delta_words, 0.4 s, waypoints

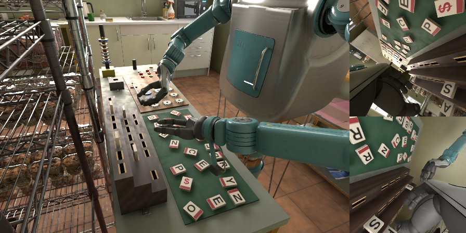R -104 330 642, -82 45 -36, 45 13 -88, 39, tips 15 20 125, 21 74 125, 4 74 126. L -30 324 454, -99 3 10, -10 -41 -91, 35, tips 15 -22 125, 21 -72 126, 4 -71 125. Base. Camera 501, 1 53 85, 100 -3 0

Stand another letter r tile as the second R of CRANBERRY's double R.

R right 68 down 43 away 26 tipaway 13 ccw 5 tipright 23 close 1t500500500i500500500m500500500 L right 81 down 16 tipnear 19 cw 18 tipright 10 open 1t500501500i500500500m500501500 B500500500
